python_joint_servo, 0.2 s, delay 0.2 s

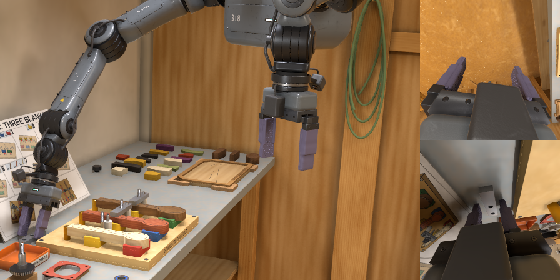R joints 58 33 -114 57 -16 0 -95, 568 -263 879, 36 24 -90, -55 84 0, 38. L joints -35 111 16 133 -63 -1 142, 317 378 1194, 0 0 -100, 0 -100 0, 94. Torso joints 756. Base. Camera 1069 1159 1456, -58 -78 -22, -81 59 4
right.servo_j([1.016, 0.572, -1.984, 0.996, -0.277, -0.008, -1.656])
right.gripper.move(0.038)
left.servo_j([-0.609, 1.937, 0.279, 2.318, -1.106, -0.015, 2.476])
left.gripper.move(0.094)
torso.move(0.756)
base.move(0.000, 0.000, 0.000)

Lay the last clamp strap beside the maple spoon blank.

right.servo_j([1.016, 0.572, -1.984, 0.998, -0.277, -0.009, -1.656])
right.gripper.move(0.000)
